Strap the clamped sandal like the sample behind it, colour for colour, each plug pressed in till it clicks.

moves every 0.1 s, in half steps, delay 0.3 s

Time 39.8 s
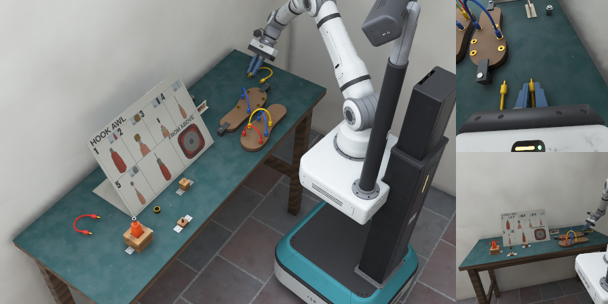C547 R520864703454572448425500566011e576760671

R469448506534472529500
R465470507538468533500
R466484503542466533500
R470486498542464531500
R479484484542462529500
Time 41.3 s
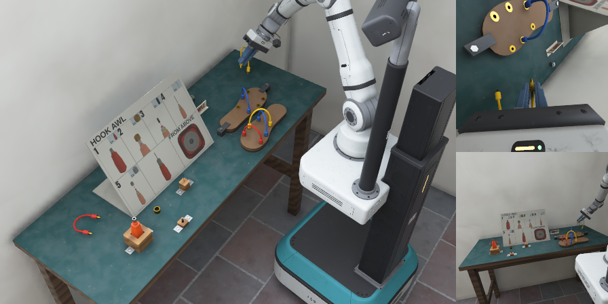C547 R511841688439573471443433451011e581736646

R506484452539454519500
R510486451539452519500
R516486447537450519500
R526486446535450519500
R535488443535450519500
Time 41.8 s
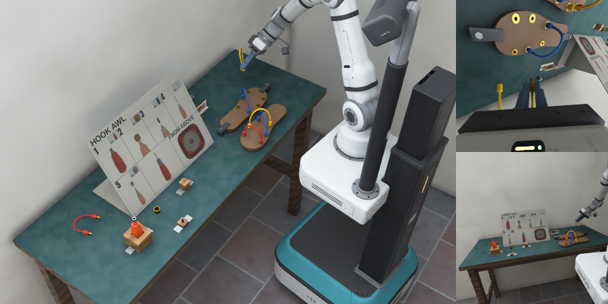C547 R512837675437572471483451415011e584730637

R541488441533448521500
R541490441531448520500
R539494443529446520500
R534506446527448520500
R525544462519460516500
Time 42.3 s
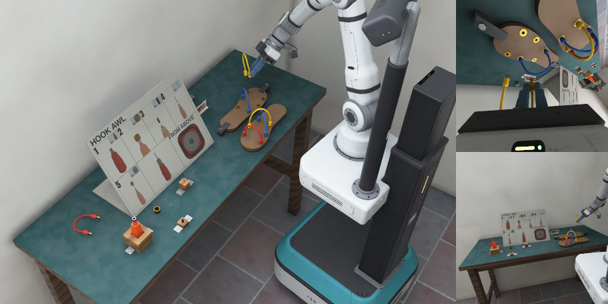C547 R521834661439571464531480407011e590725628

R516580479511476511500
R507582492506488504500
R502558498
R502528498
R500510500
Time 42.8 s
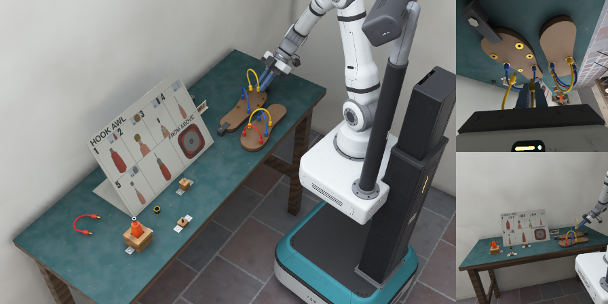C547 R526846652442569457559498419011e586728635

hold
hold
R500512500502498502500
R498524500504496504500
R498528500
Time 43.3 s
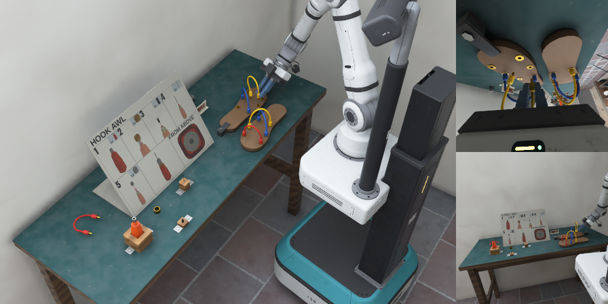C547 R526850652443570457559499419011e585730637

R500524500502498500500
R500520500
R500516500
R500514500
R500512500
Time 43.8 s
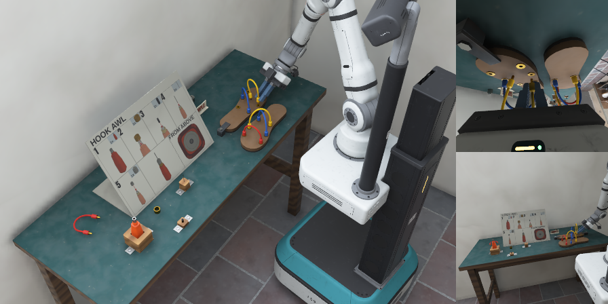C547 R526856652442570457561501421011e582733642

R500508500
hold
hold
R500510500
R500518500
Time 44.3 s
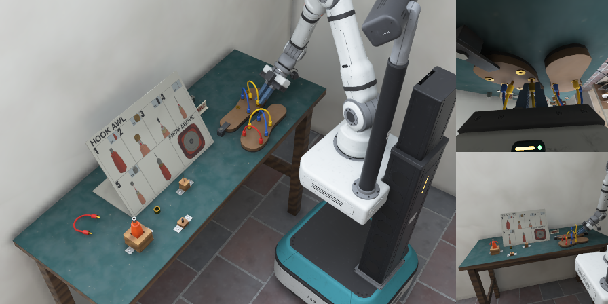C547 R526858652442569457561501421011e581734644

R500524500
R500526500
R500522500
hold
hold
R498506500
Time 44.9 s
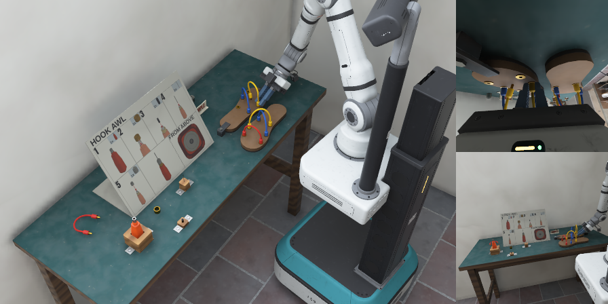C547 R526861652441568457561502421012e580736646

R498498500
hold
hold
R498498500500500502516
hold
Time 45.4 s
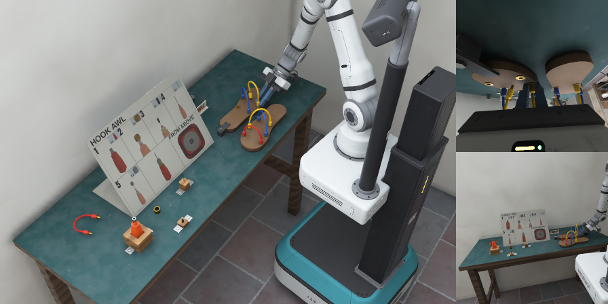C547 R526861652443570457561501421011e580736645

hold
hold
hold
hold
hold
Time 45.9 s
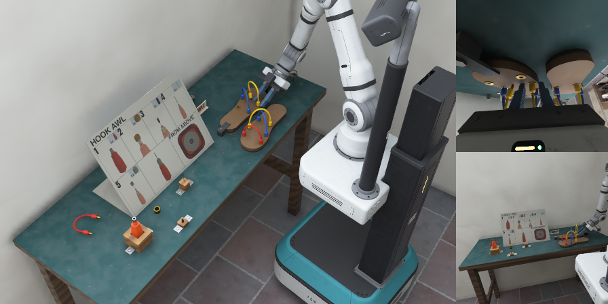C547 R526861652442569457561502421027e580736645

R513482511
R525462520500498500500
R524448526504490496500
R510450527509480493500
R490462529509474491500
R477476532509470491500
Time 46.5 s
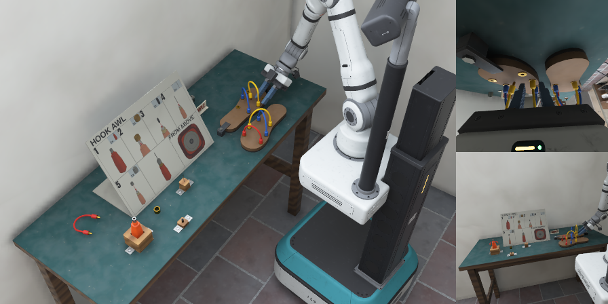C547 R529856655443570457562502421027e584732642

R467494534507470490500
R467504534507472490500
R472514522504478494500
R481516511502488498500
R490510501500494500500
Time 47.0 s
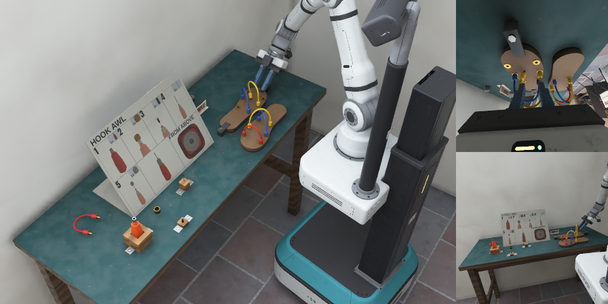C547 R524849664462578450581501441027e580734643

hold
R500500500
hold
R500500500498502498500
R496504496489502493500
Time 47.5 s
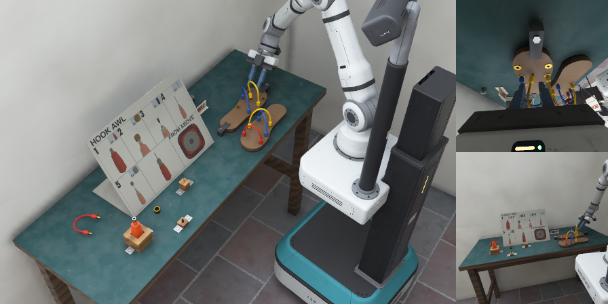C547 R522851665466578448584501446027e576737645

R493510491477500490500
R491514489471500488500
R491514487471500488500
R489518485483500493500
R489524485
R493520485
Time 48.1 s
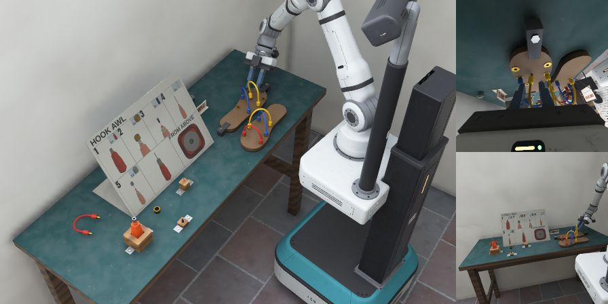C547 R520853664472571436583486447027e571743652

R499512490500500500500
R500506496
R500504498500500500473
hold
hold
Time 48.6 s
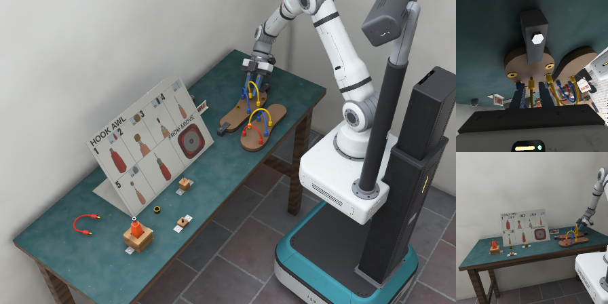C547 R519857661473568432583481448027e569746653

hold
hold
hold
hold
hold
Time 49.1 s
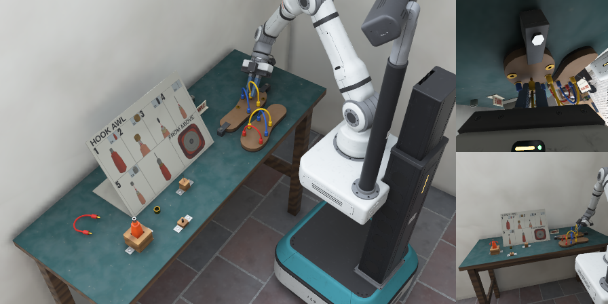C547 R518858660473568432583481448011e568746653

R500470500
R500438500
R500412498502496504500
R498410498505492508500
R494430496509484513500
R491458489511476517500
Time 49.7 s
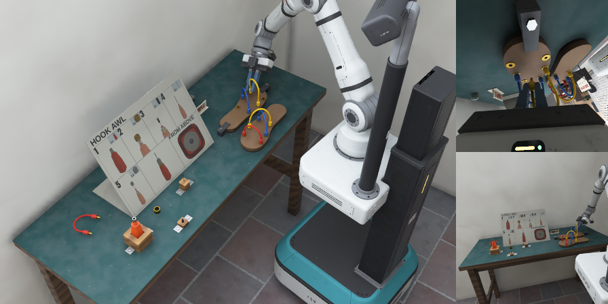C547 R518847660473569433584482448011e572741648

R485484485513470517500
R483494483513468515500
R483498483513468513500
R483500483513466511500
R481500482511464509500
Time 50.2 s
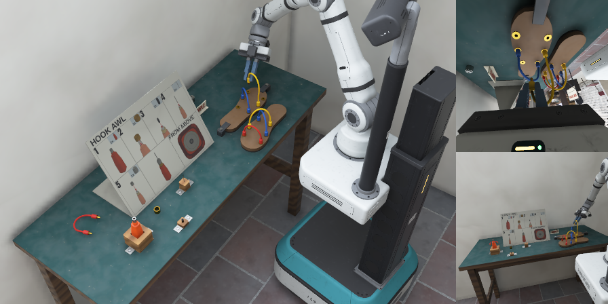C547 R515837657479573435595500469011e573736641

R481500482510464505500
R483500483508464503500
R485498483508464501500
R485498485506464496500
R485502485502462494500
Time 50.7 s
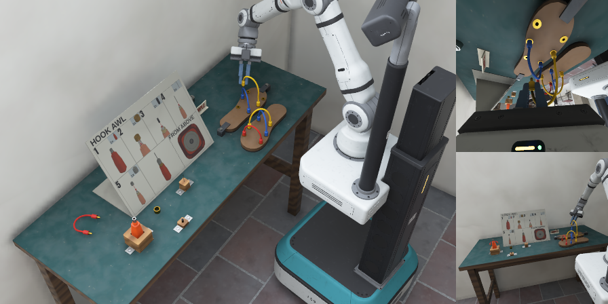C547 R511838653493577437600507498011e568737638

R487510487501462492500
R489522489499466492500
R494550494499474492500
R496574496498482494500
R498572498
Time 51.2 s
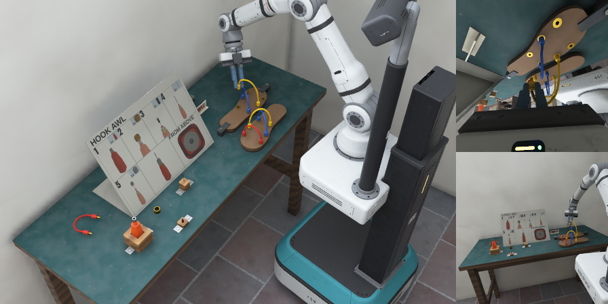C547 R508839650517579441595502531011e558742637

R500552500
R502526500
hold
hold
hold
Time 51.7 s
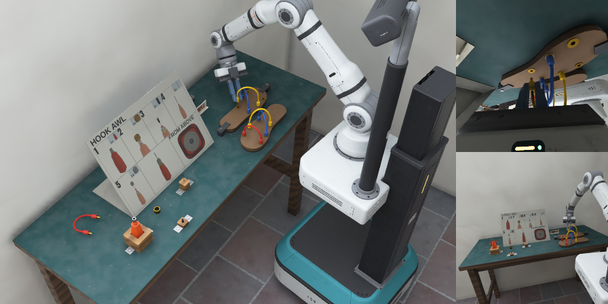C547 R508854649524578442592500538011e551750641

hold
R502506500500498500500
R502512500
R500516500
R500516500
R500514500
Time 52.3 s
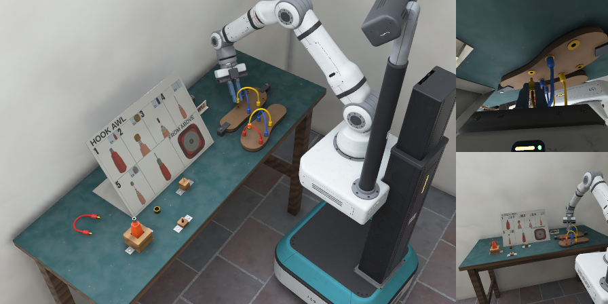C547 R508855649524578442592500539011e550750641

R500512500
hold
hold
hold
R500510502
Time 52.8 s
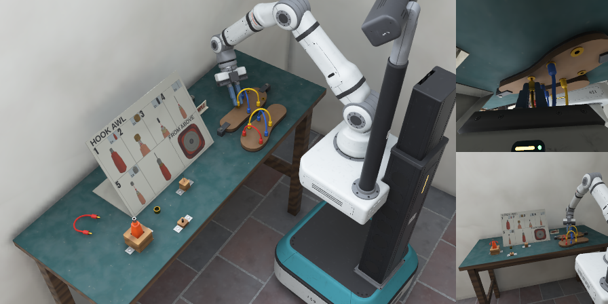C547 R508858649525578442592500539011e549752642

R500518502
R500522502
R500526502
hold
R500518502
hold
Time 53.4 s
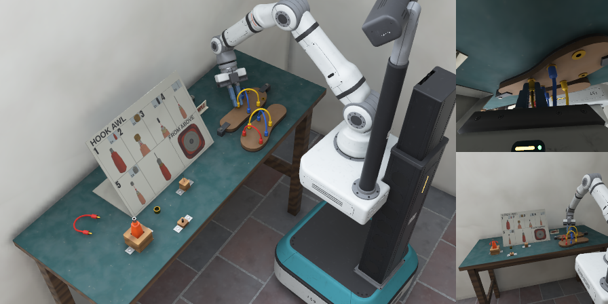C547 R508860649524577441592500539011e548754643

hold
R500508502
R500500502
R500498502
hold
hold
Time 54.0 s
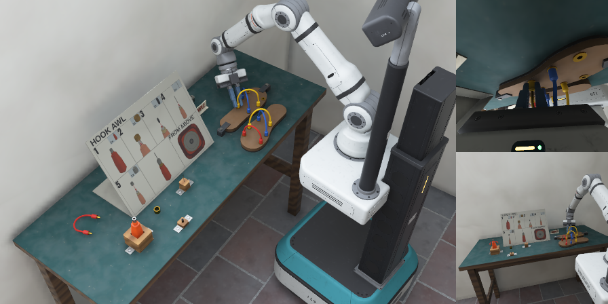C547 R508860649525577441592500539011e548753643

R500498502502500500516
hold
hold
R500500500
hold
hold
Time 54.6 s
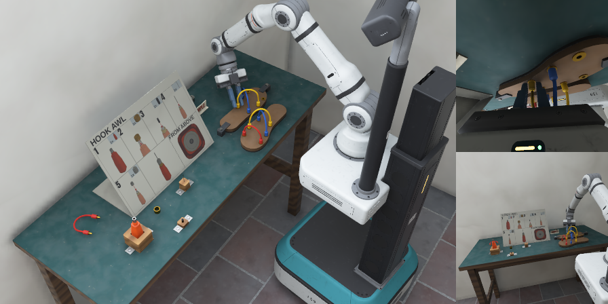C547 R508860649524578442592500539026e548753642

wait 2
R494484506500500500503
R487466515
R480452523
R480448525502500500500
R484446529512500505500
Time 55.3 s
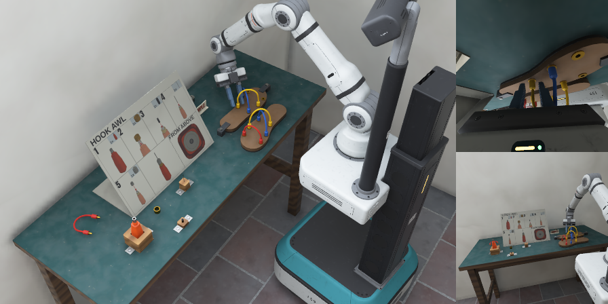C547 R506857651524578443592500539030e549752642

R493448536525500512500
R512450551539498519500
R529454564548498524500
R544454578554496526500
R552452582558496527500
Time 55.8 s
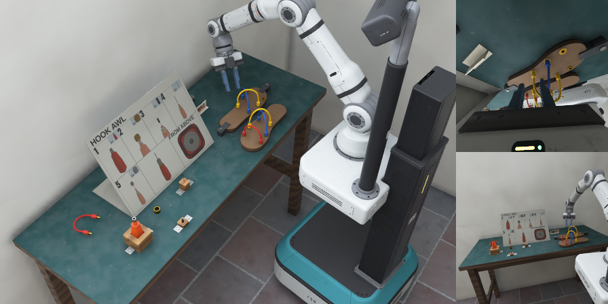C547 R504844660518588456592500539030e556744638

R554452584560496527500
R553452586560498527500
R553452588560498527500
R553452588562498527500
R555452587562498527500
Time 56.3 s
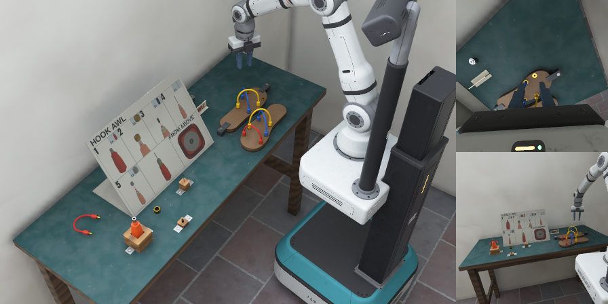C547 R517832681496600505590502543030e578727625

R552452582558498525500
R541462563541498517500
R527476544521498508500
R514488525510500503500
hold
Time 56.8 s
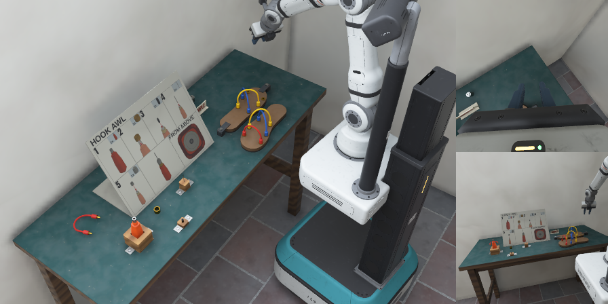C547 R530821701475583550589500545030e594720614

hold
hold
hold
B499500505
B497500513
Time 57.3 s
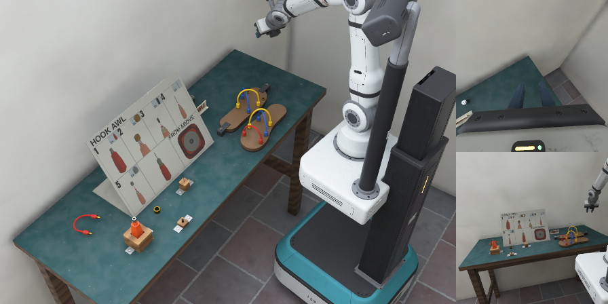C547 R531819704473580554589499545030e595720614

B495500526
R500500498 B492500539
R498500498 B490500552
R498500498 B488500564
B487500576
R498500498 B485501587
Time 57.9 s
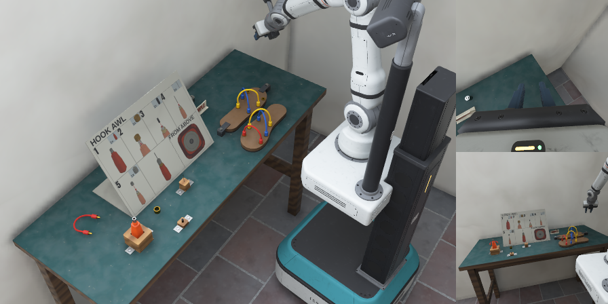C547 R528819698471580553587499549030e596720611

B484501597
B483501606
R500500500500498500500 B482502614
B481502621
R500500498 B481502627
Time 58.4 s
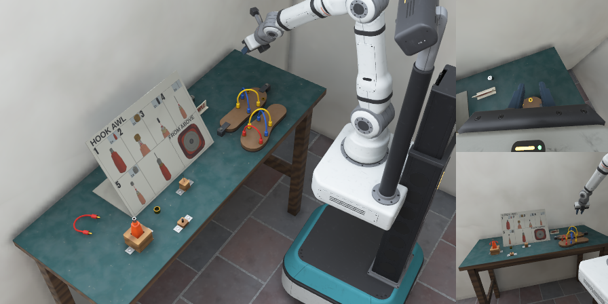C547 R514819674461580546576499565030e598720601

B481503631
B482504632
B481503632
B483505630
B485505626
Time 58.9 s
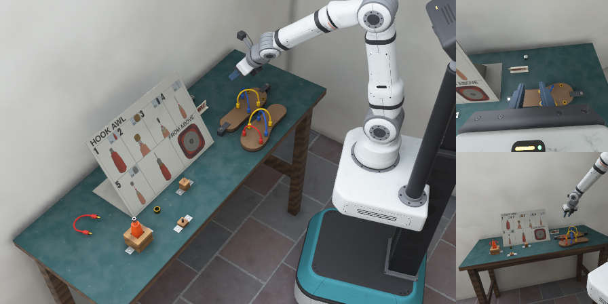C547 R502819636450580533554499584030e604720589

B484503619
B486506609
B488507597
R498502500 B488505589
B492507578
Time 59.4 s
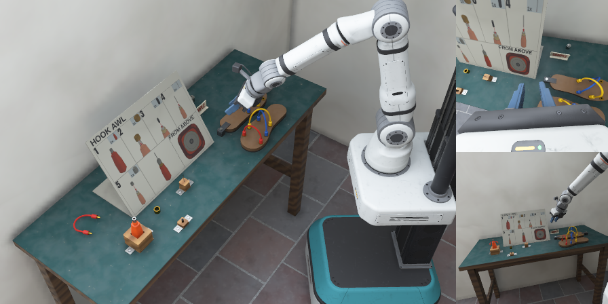C547 R501819591442580516526499597030e611720579

B494508565
R498502500 B495507550
R501498508 B498508535
R498502500500502500500 B502508525
B507508521
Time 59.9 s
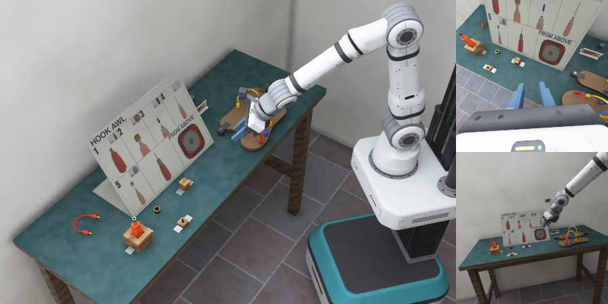C547 R505819568440580507510499600030e616720574

R500500504 B515508523
B523508526
B531508528
B538507533
B545508541
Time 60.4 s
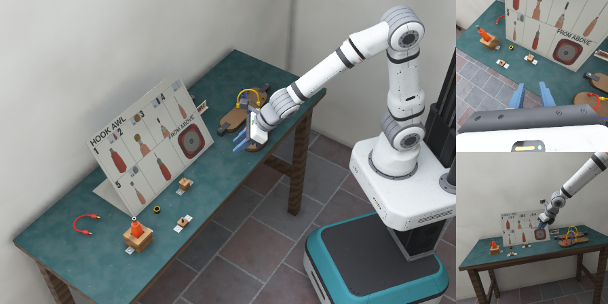C547 R503819553440580501501499600030e611720568

R498502496 B549507548
B552508556
B555509563
R500500496 B555509564
B554510564
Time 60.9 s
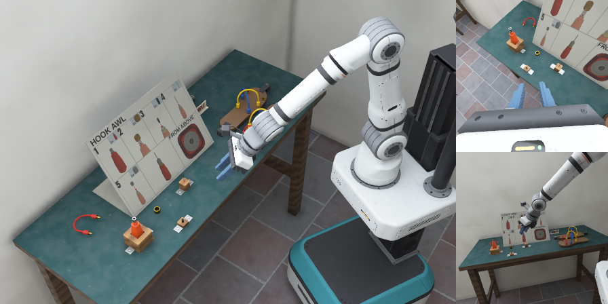C547 R488819524440580492486499599030e592720553

B552512562
B548513556
R500500502 B542514547
B536515537
B528516526
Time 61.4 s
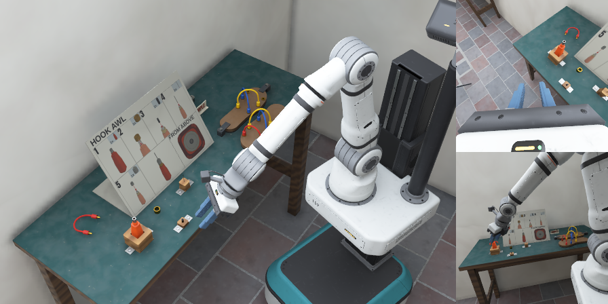C547 R477819479444580480465499594030e572720531

B519517516
R500498506 B511518505
R500498504
hold
hold
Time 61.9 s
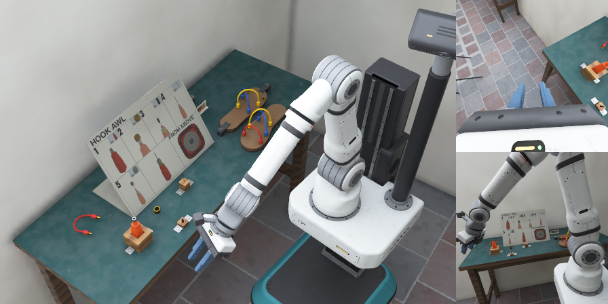C547 R475819451447580472452499588030e564720518

hold
hold
R496500504 B500500500
R477508518500502498500
R449516532500506496500
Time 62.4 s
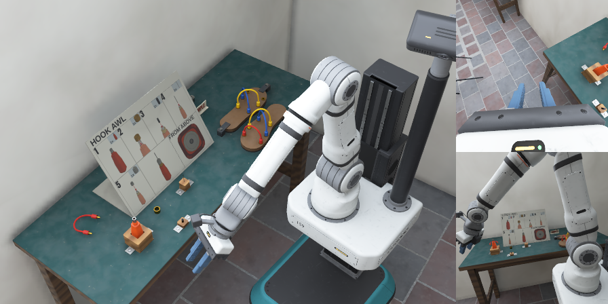C547 R474819453447580473453499588030e563720519

R428522549500512494500
R419524558500518494500
R413530561501522492500
R413530563501522492500
R413528563501522492500
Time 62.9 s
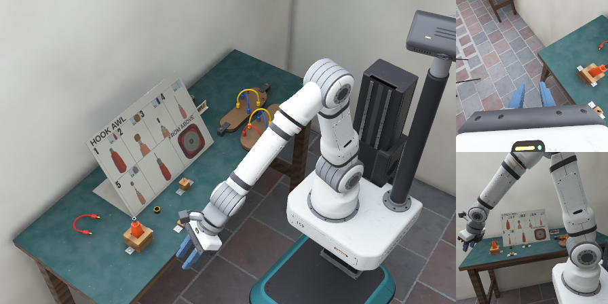C547 R463822460448582476458501591030e555722517

R413526561500522494500
R413526561500522494500
R413528561500522494500
R413528561502522494500
R413528561502522496500
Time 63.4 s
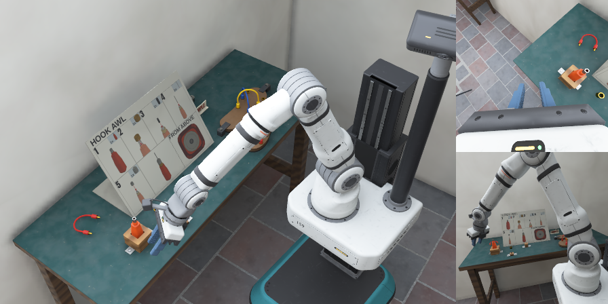C547 R441830476450585486477503597030e538729515

R413526561502524496500
R413526561502524496500
R413526561502522498500
R413528561502522498500
R413528561502524498500
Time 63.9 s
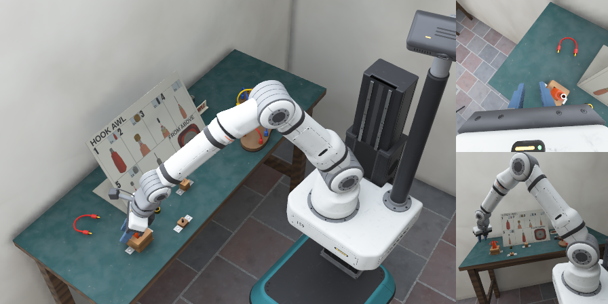C547 R418837492453588497497502600030e520740516

R413530559502524498500
R417534558502520500500
R426538554502518500500
R451542536502512500500
R479540514
